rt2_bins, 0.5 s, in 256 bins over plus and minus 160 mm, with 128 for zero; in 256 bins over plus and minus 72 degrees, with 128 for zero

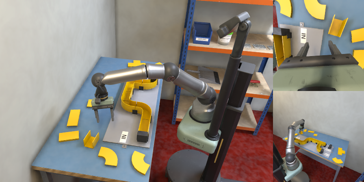R 454 492 116, -23 15 -96, 84 53 -12, 69. Base. Camera -139 1255 980, 39 -72 -58, -87 -49 3

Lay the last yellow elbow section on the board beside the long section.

0 149 194 105 129 117 97 96 128 128 128
